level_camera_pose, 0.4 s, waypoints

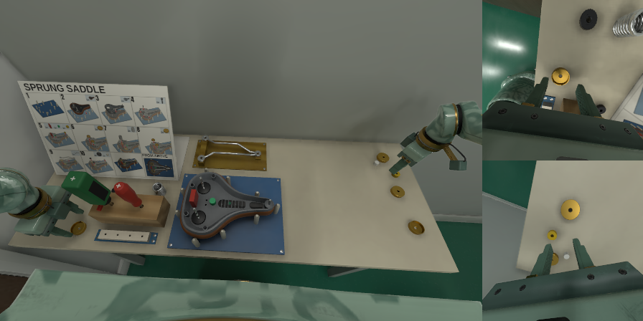R 502 564 355, -2 100 0, -85 -1 -53, 40. L -470 580 181, 0 100 1, 5 -1 100, 54. Base. Camera 616, 0 83 56, 100 0 0
R626641339498600500415499447040 L382645295500600501505499600054 B500500500

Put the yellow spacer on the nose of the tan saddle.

R630644340499600501414499449040
